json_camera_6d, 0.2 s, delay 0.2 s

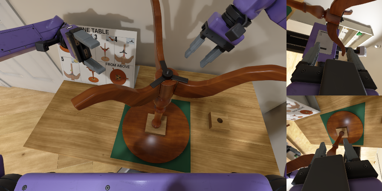R 172 -122 444, -43 51 75, 87 44 20, 52. L -135 -108 395, 75 55 -36, 5 -60 -80, 80. Base. Head 0 58. Camera 639, 0 -53 -85
{"right": {"position": [0.172, -0.122, 0.444], "rotation": [0.232, -0.739, 0.633, 0.873, 0.445, 0.199], "gripper": 0.052}, "left": {"position": [-0.135, -0.108, 0.395], "rotation": [0.655, -0.585, 0.478, 0.048, -0.598, -0.800], "gripper": 0.080}, "base": [0.000, 0.000, 0.000], "head": [0.001, 1.011]}

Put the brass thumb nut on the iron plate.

{"right": {"position": [0.236, -0.100, 0.553], "rotation": [0.467, -0.695, 0.546, 0.867, 0.482, -0.127], "gripper": 0.052}, "left": {"position": [-0.135, -0.108, 0.395], "rotation": [0.656, -0.585, 0.477, 0.048, -0.599, -0.800], "gripper": 0.080}, "base": [0.000, 0.000, 0.000], "head": [0.000, 1.011]}
